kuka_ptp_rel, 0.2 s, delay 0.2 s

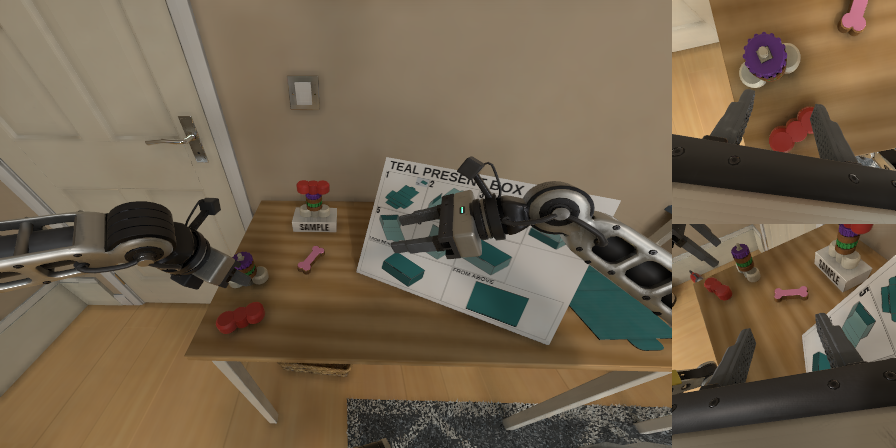R joints -1 62 6 130 -90 56 -26, 405 -205 201, 50 68 -54, 83 -55 8, 65. L joints 90 49 -100 120 -115 64 39, 451 135 112, 38 -18 -91, -60 -80 -10, 60. Torso joints 380. Base. Camera 123 -17 483, 75 -16 -64, -20 -98 0

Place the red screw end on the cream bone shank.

R: PTP_REL {A1 4.37, A2 -7.77, A3 -9.09, A4 -3.21, A5 -7.99, A6 -0.35, A7 0.83}
L: PTP_REL {A1 0.33, A2 -1.56, A3 -1.01, A4 -1.73, A5 3.86, A6 1.30, A7 -8.77}
SET_torso({t1 1.5})
